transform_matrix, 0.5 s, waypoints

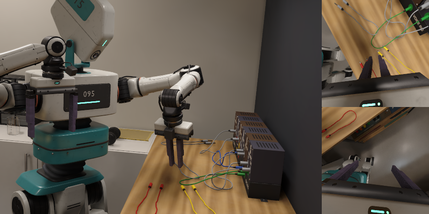R 279 -220 244, 0 0 -100, 0 -100 0, 128. L 433 192 103, -9 28 -96, 95 32 1, 23. Base. Camera 1340 -816 552, -69 70 -18, 70 71 6
right matrix: 1.000 0.000 0.000 0.279 0.000 -1.000 0.000 -0.220 0.000 0.000 -1.000 0.244; gripper: 0.128
left matrix: -0.306 0.948 -0.086 0.433 0.906 0.318 0.280 0.192 0.293 0.008 -0.956 0.103; gripper: 0.023
base: 0.000 0.000 0.000

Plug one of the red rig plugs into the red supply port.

right matrix: 1.000 0.000 0.001 0.279 0.000 -1.000 0.000 -0.220 0.001 0.000 -1.000 0.244
left matrix: -0.561 0.803 -0.199 0.394 0.753 0.595 0.280 0.156 0.344 0.007 -0.939 0.088
